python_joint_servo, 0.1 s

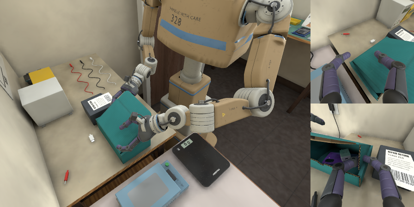R joints 6 10 -56 93 39 -21 100, 470 -80 88, 93 21 -29, 22 -97 0, 0, tips 0 -8 145, 0 7 145. L joints 41 23 -35 77 -47 -20 141, 563 102 141, 54 -62 -57, -69 -71 12, 60, tips 0 39 146, 0 -38 146. Torso joints 544. Base. Camera 720 442 674, -49 -50 -71, -72 70 0
right.servo_j([0.103, 0.181, -0.974, 1.620, 0.688, -0.371, 1.745])
right.gripper.move(0.000)
right.move_thumb(0.000, -0.008, 0.145)
right.move_index(0.000, 0.007, 0.145)
left.servo_j([0.713, 0.401, -0.613, 1.347, -0.826, -0.349, 2.461])
left.gripper.move(0.060)
left.move_thumb(0.000, 0.039, 0.146)
left.move_index(0.000, -0.038, 0.146)
torso.move(0.544)
base.move(0.000, 0.000, 0.000)

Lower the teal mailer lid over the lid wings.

right.servo_j([0.104, 0.182, -0.973, 1.618, 0.684, -0.373, 1.747])
right.move_thumb(0.000, 0.001, 0.141)
right.move_index(0.000, -0.003, 0.140)
left.servo_j([0.857, 0.238, -0.655, 1.106, -0.931, -0.405, 2.552])
left.gripper.move(0.075)
left.move_thumb(0.000, 0.050, 0.146)
left.move_index(0.000, -0.048, 0.146)
